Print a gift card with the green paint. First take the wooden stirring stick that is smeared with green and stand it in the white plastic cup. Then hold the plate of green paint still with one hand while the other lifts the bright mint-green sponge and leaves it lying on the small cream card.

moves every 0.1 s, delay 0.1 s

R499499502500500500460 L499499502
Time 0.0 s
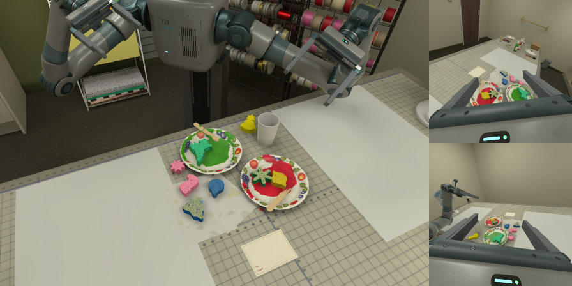C546 R435609456575524438434527430128e351670496 L564622419435541436424462553128e623670496

R505505502500500501460
R514513502501500502460
R525525503502499507460
R534534504505498512460
R539540505507497517471
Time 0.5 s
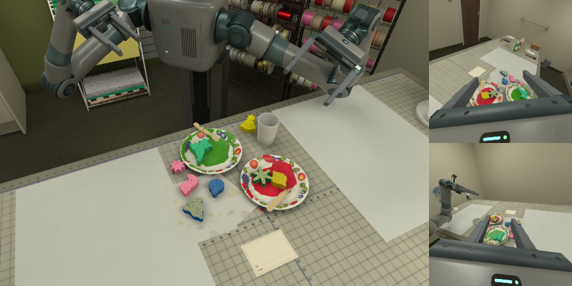C546 R443616456573530439432524430048e354670494 L564622419435542436424462553128e623670496

R540542505508496520500
R540544506508495521500
R539544506508495521500
R538545506509494521500e520471479
R536546506509494521500e522472480
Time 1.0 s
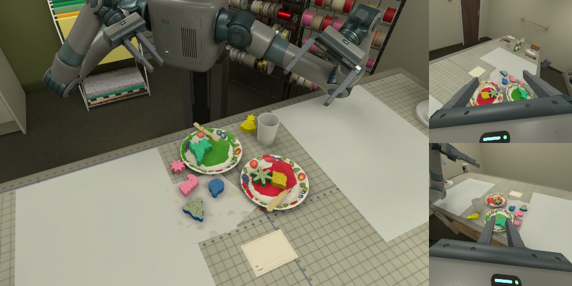C546 R460635458564558449432512428031e363660484 L564622419435542436424462553128e623670496

R534547506509494521500e516466483
R533548507509493520500e521471483
R530550506510493520500e526479483
R527552506510493519500e530486484
R523553505510493519500e526484486
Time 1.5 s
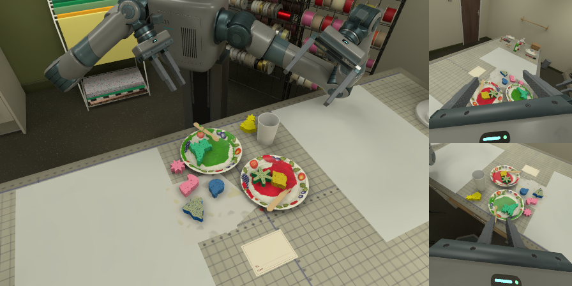C546 R474657460547581465437503422031e373649476 L564622419435542436424462553128e623670496

R518553504510493517500e524489489
R513549503508494514500
R508543503506496509500
R504530503503497505500
R501516502
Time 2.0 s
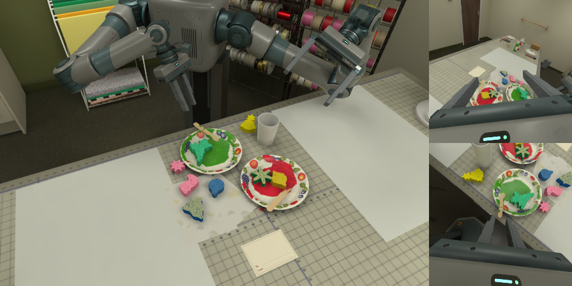C546 R480676461533592477443500418031e381648473 L564622419435542436424462553128e623670496

hold
hold
R500499501
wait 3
R499498502
hold
R499498502
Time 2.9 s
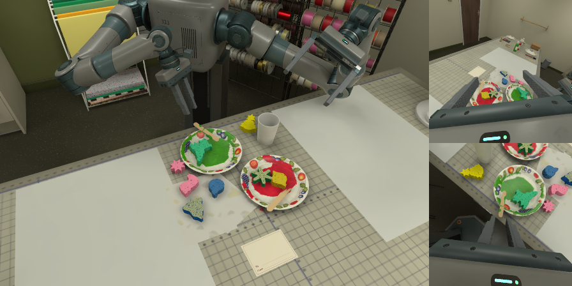C546 R480678461532592478444500417031e381650473 L564622419435542436424462553128e623670496

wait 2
R503511499500501500500
R507523496500502500500
R510533495500502500500
R510534494500502500500
R509529495
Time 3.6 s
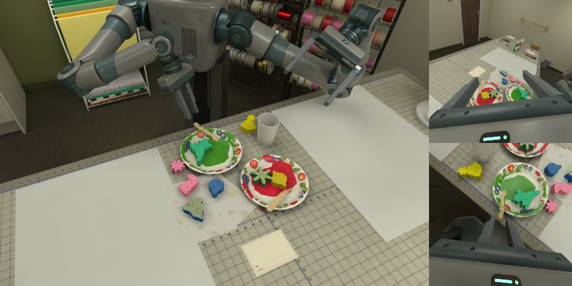C546 R483686459532592478442500418031e383656474 L564622419435542436424462553128e623670496

R507522497
R504513499
hold
hold
hold
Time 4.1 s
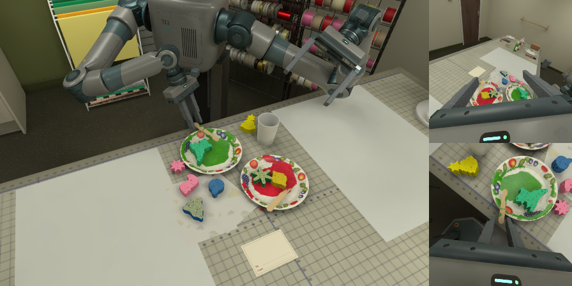C546 R485694458532592478442500419031e384660474 L564622419435542436424462553128e623670496

hold
R499499501500500500469
hold
hold
hold
R501493501
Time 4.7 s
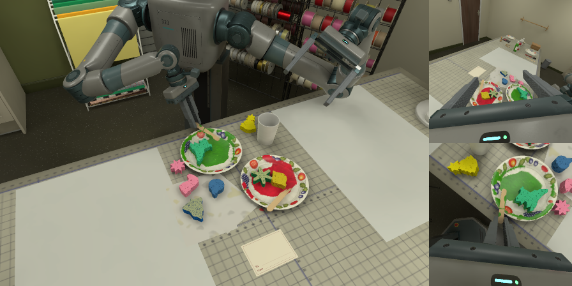C546 R485694458532592478442500419015e384660474 L564622419435542436424462553128e623670496

R504481500
R509467499497493501500
R515457498492481503500
R520454497487467505500
R523456497483457506500
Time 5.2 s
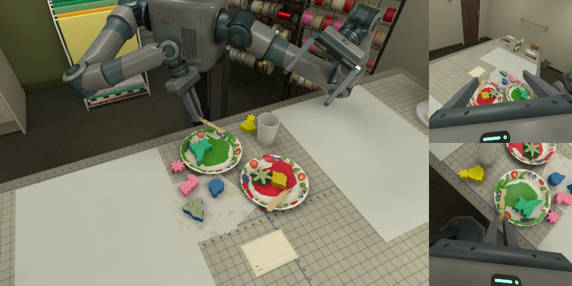C546 R490681457533591477458492410015e388649471 L564622419435542436424462553128e623670496

R524460496480452507500
R526464496478450507500
R527466495477450507500
R530468495476450508500
R531470494475450508500
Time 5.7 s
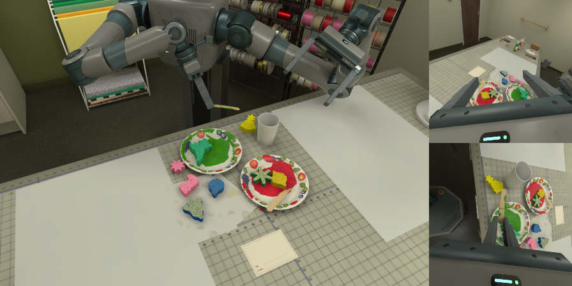C546 R500667455540588476522465409015e393638469 L564622419435542436424462553128e623670496

R533472494474450508500
R534473494474451508500e522482497
R535475494473452508500e526485497
R536476493472452509500
R537478493471453509500
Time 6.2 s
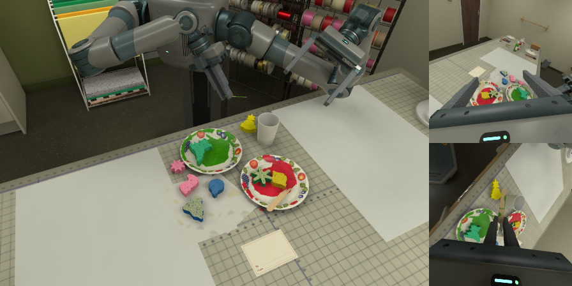C546 R516655451548584475580446473015e404627467 L564622419435542436424462553128e623670496

R538479493470453509500
R538480493469454509500
R539482493468454509500
R539483493467455509500
R540485493467455509500
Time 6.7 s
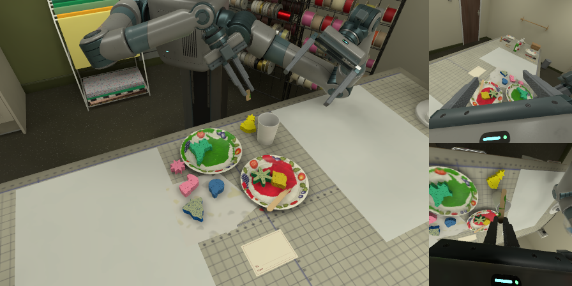C546 R533647447555579473577463552015e415619468 L564622419435542436424462553128e623670496

R542487492467456509500
R541490492471463508500e529483505
R539493493478473506500e528477507
R529496495486484503500e524480506
R517497497e514488504
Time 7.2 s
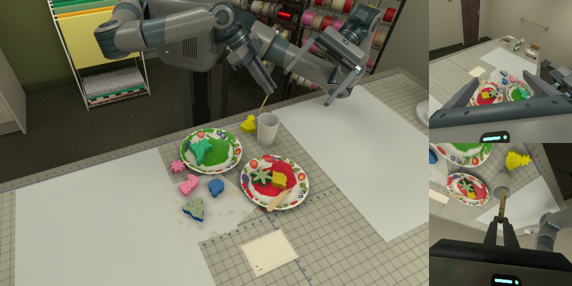C546 R550643444560575473543498590015e427611470 L564622419435542436424462553128e623670496

Re506495502
hold
L499498501
hold
R499501502 L500499502500500500460
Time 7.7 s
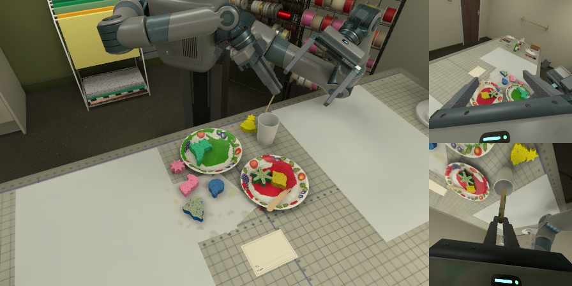C546 R552643443561574473541500591015e428610470 L564622419435542436424462553128e623670496

R499509502 L500499502500500500460
R499520501 L499499502500500500460
R500533501 L499499501500500500460
R500542501 L499499501500500500468
R500546501
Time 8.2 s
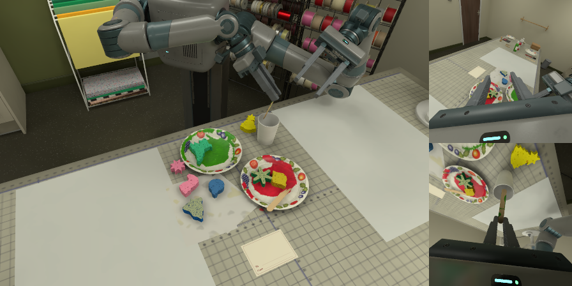C546 R552651443561574473541500591015e427613469 L564622419435542436424462553055e623670496

R499544501
R499538502 L499498502
R499531501e501524497
R499524502e502519498
R499518502
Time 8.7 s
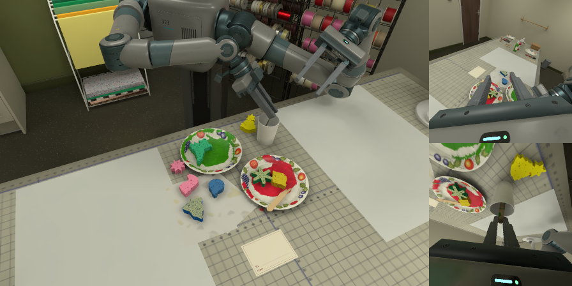C546 R552669443561574473541500591015e426625467 L564622419435542436424462553055e623669496

R500511502
hold
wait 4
L499498502
L499498503
hold
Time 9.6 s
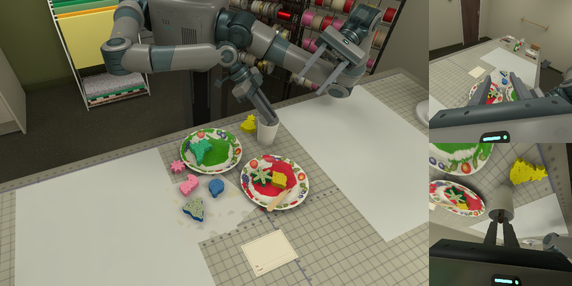C546 R552672443561575473541500591015e426627467 L564622419435542436424462553055e623669496

L499498503
hold
hold
R499499501500500500511 L499498502499500500503
hold
hold
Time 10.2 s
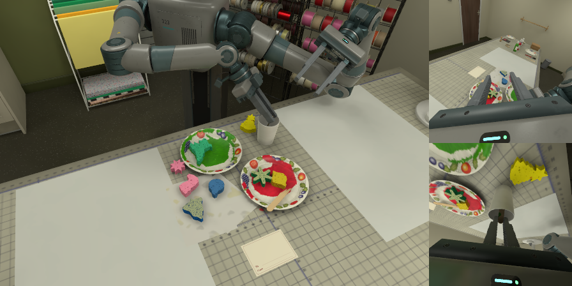C546 R552672443561575473541500591023e426627467 L564622419435541436424462553056e623669496

R499499502 L499499501
R499498502
R498488502
R496475503
R491464504504508498500
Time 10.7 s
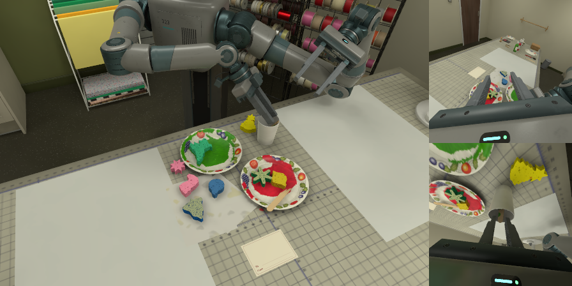C546 R552671443561575473541500591026e426626467 L564622419435541436424462553058e623670496

R484459505510518495500
R477468504518531491500
R472483504523540488500
R470496503525546486500
R470503503526548484500e487514498
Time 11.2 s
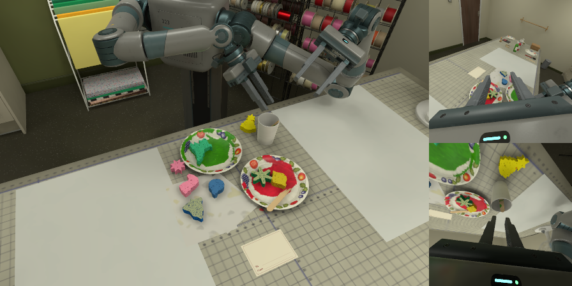C546 R545658444558575468565481573026e421619468 L564622419435541436424462553058e623670496

R469505503525548482500e486522497 L491503502501500499500
R469507503525549480500 L480509503502499498500
R469507503524549479500 L466516503504497496500
R469508503523549479500 L457523503507495494500
R469508504522548477500 L450527503510494491500
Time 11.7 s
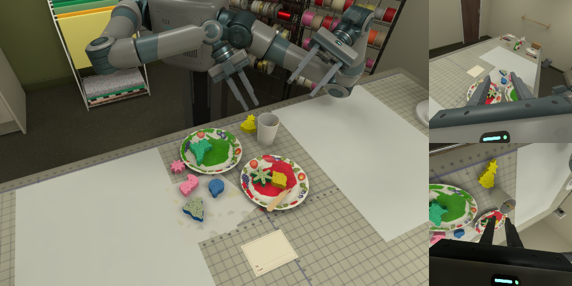C546 R531661445550574456581442494026e414629467 L556626419437545436422462550058e624668496

R469508503521548476500 L447530504512492489500
R469508503520548475500 L445531504512491489500
R470509503519548474500e499541502 L445532503513491488500
R471510504518547473500e499534503 L447531501513491488500
R472511503516547473500e491514501 L448530499512491488500
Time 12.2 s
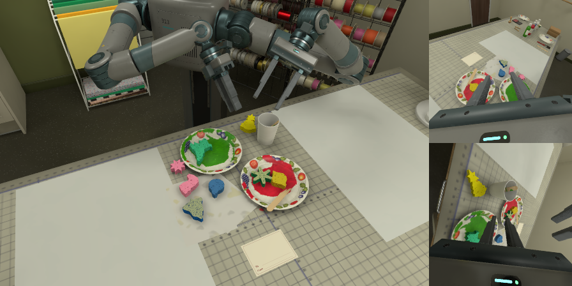C546 R518665445541573446529433432026e411645467 L534639419454565439411469533058e626640489

R472511503515546472500e488500501 L448530499511490489500
R472512503514545472500e484488500 L448530501511490489500e457394459
R473513503513545470500e485491501 L448531504511490489500e441400454
R474515503512545468500e486488501 L447532507511490489500e426411450
R475518502511545467500e488495501 L449535509511490488500e415424448
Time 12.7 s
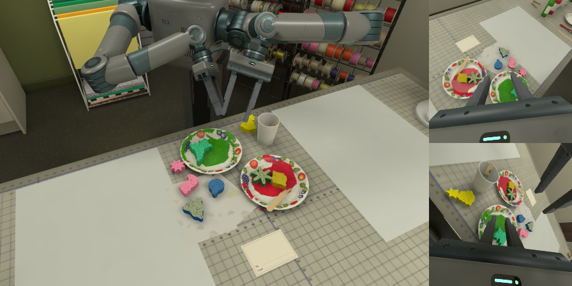C546 R506671446532570436452454425026e405643467 L512653419476581447403481515058e607594471

R476520502511545466500e491494501 L451539511511490488500
R480524502509540469500e494495501 L457542511511491488500
R485527502507532474500e496498501 L463545510510491490500
R491524503504521483500e496506500 L473543507507493492500
R495515503502511491500 L483539505504496495500
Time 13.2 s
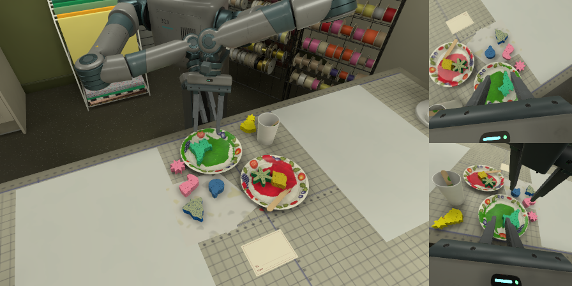C546 R497681446523567430407495464026e402642468 L493671423498591459400497498058e570577451

L491527503502498498500
hold
L498504502
hold
R499499501
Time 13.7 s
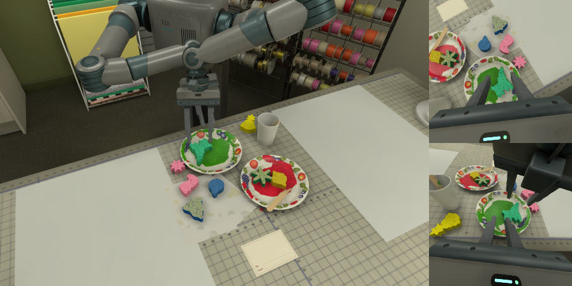C546 R497683447522567429405500470026e402643468 L490680423502592461400500495058e564578448

L499499501
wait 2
L500499501
hold
L500499500
hold
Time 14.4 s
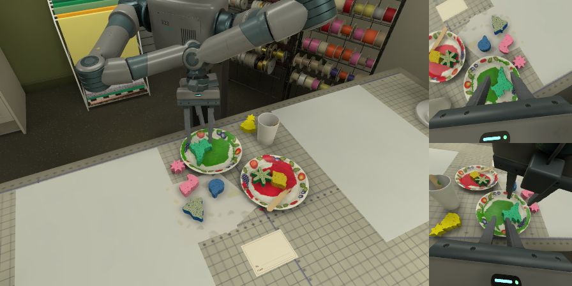C546 R497683447522567429405500470026e402643468 L490680423501592461400500495058e564579448

L500499501
hold
hold
R500509499500500500474 L499511500
R501518496 L499523499
R501525495 L499533498
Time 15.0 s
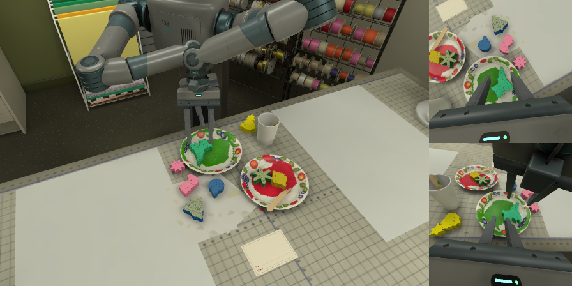C546 R497685446522567429405500470003e402645468 L490682423501592461400500495058e563580446

R500526496 L499534498
R500523498 L499530500
R500518500 L499523502
R500511502 L500513502
hold
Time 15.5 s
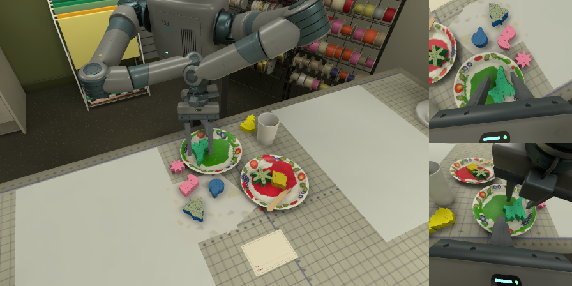C546 R497695444522567429405500470000e402651469 L490695422502592461400500495058e560587441

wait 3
R499500501 L499499501
hold
R499501501
hold
hold
L500499501500500500460
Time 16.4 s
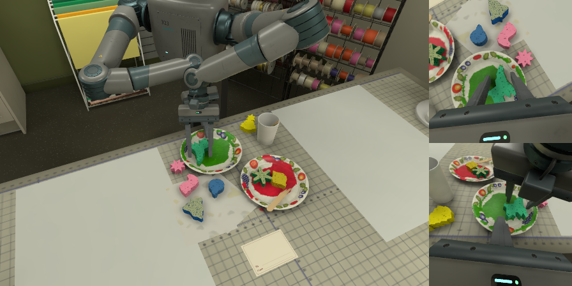C546 R497696445522567429405500470000e401651469 L490696422501592461400500495058e560587441

L500499501500500500460
R500502501 L500499501500500500460
hold
hold
hold
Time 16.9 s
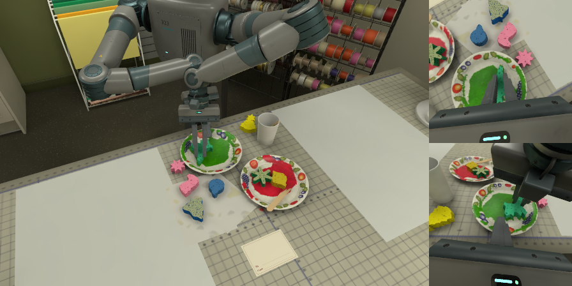C546 R497696445522566429405500470000e402651469 L490695422501592461400500496015e560587441

hold
hold
L499487501
L500474500
L504460492
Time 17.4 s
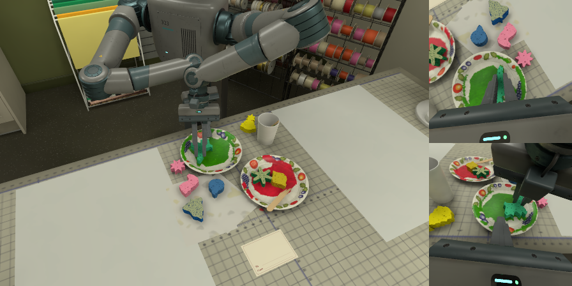C546 R497696444523566429405500470000e402651469 L490692422501592461400500496015e561585442

L510456482
L518465467500501500500
L525478455500503499500e534507510
L529489446500503499500e533517505
L530495442500503500500e528519503
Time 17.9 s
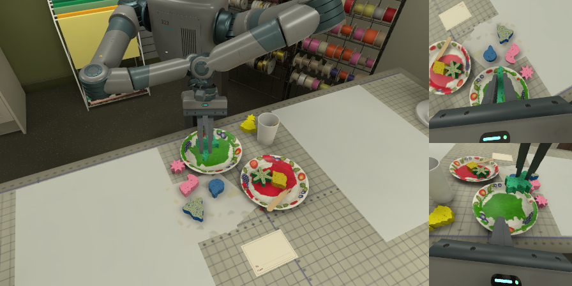C546 R497696445522566429405500470000e402651469 L498679407501592462400500498015e574583449

L531498442499503500500e523519502
L531498443499503500500e519518501
L531499443499503500500e514518498
L531500442499503500500e509518496
L531502442499503500500e505518494
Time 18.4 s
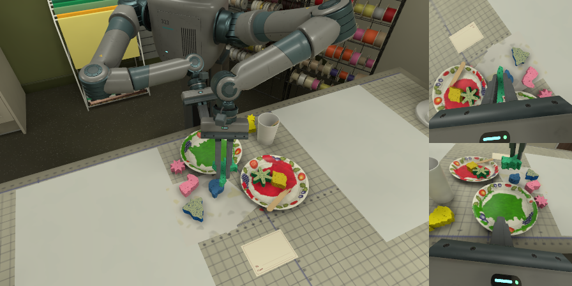C546 R497696445522566429405500470000e401651469 L511679382499593462400500502015e582591449

L531503442499504500500e501518492
L531504443499504499500e497517490
L530504442e494518488
L530504443498503500500e489518485
L530505443499503500500e482513484
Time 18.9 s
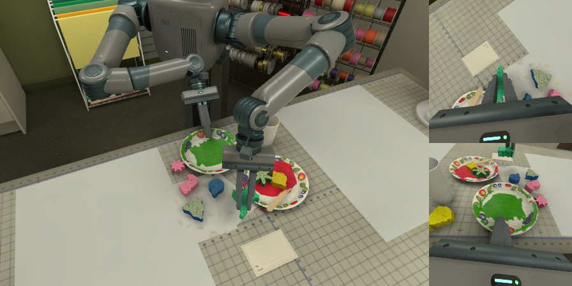C546 R497696445522566429405500470000e401651469 L525682357497593462400500507015e581598445

L529506445499503500500e479514483
L527507448
L522509456498502500500
L517510466
L510507480
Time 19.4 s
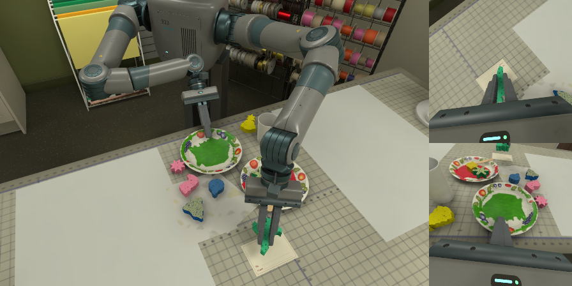C546 R497696445522566429405500470000e401651469 L536686336495592462401499511015e573605438

L504502491
hold
R499501502
hold
R499502501
hold
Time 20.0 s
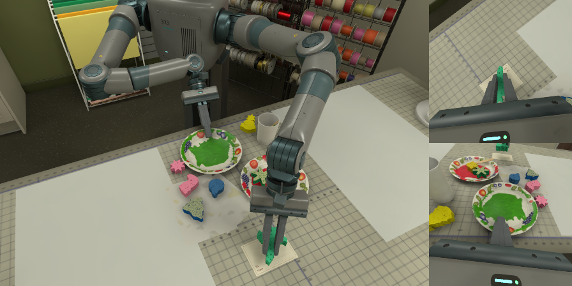C546 R497696445522567429405500470000e401651469 L538687333495592461401500511015e572607437

hold
L499498502
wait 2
L499510501
L499520501500499500500e491505494
L499526502
L499522502
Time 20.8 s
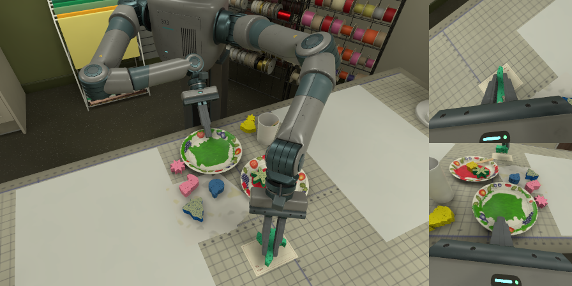C546 R497696445522566429405500470000e401651469 L537691333495592461401500511015e571607436

L500514502
hold
hold
hold
L499498501500500500540
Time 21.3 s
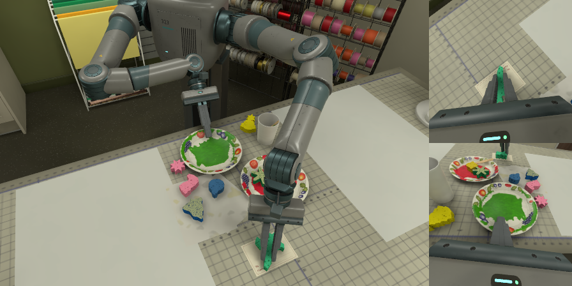C546 R497696445523566429405500470000e401651469 L537696333496592461401500510015e570608436

L499497501500500500540
L499496501500500500535
R499501501 L499494502
R499495501 L499488502
R499487502 L499480502
